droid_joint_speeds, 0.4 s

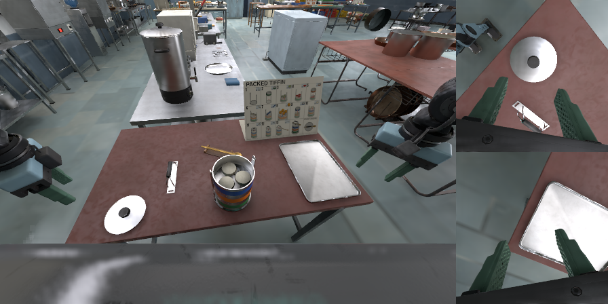R joints 118 80 -96 120 -85 95 -97, 363 -401 248, 1 0 -100, 68 73 1, 58. L joints 123 89 -99 131 96 -96 -8, 305 397 249, 1 0 -100, 77 64 1, 60. Torso joints 487. Base. Head 0 49. Camera 124 -2 588, 67 0 -75, 0 -100 0

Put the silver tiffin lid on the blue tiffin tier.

[0.01, 0.05, 0.01, 0.05, 0.00, 0.01, 0.00, 0.48, 0.02, 0.03, 0.02, 0.06, 0.01, -0.02, 0.03, 0.46, 0.000, 0.009, 0.002, 0.000, 0.00, 0.00]
